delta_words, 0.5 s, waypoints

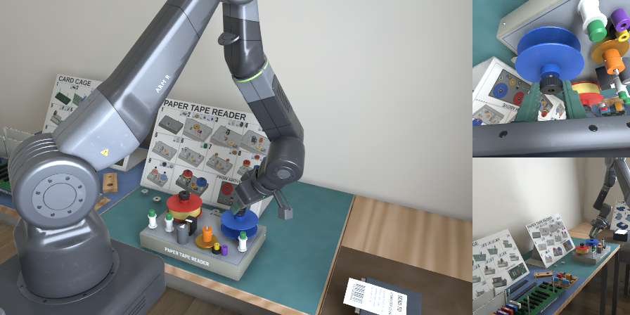R 30 526 812, -38 81 45, -76 0 -65, 28. Base. Camera 1389, 2 43 90, 100 -4 0

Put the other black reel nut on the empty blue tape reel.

R tipaway 0 open 13 B500500500
